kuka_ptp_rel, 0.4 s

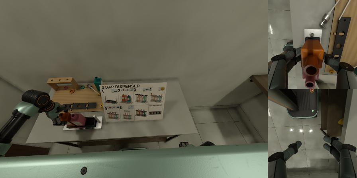R joints -58 31 134 17 -72 22, 128 -303 853, 0 0 -100, 100 0 0, 59, tips 0 -39 145, 12 38 146, -12 38 146. L joints -12 52 112 51 -94 -162, 361 419 941, -3 0 -100, 100 0 -3, 46, tips 0 31 145, 12 -32 146, -12 -32 146. Torso joints 831. Base. Camera 122 -3 1580, 56 -3 -83, -5 -100 0

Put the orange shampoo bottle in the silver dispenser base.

R: GRIP(60.1)
L: PTP_REL {A1 -0.07, A2 -1.71, A3 -0.97, A4 -1.67, A5 0.20, A6 -1.16}
L: GRIP(31.4)
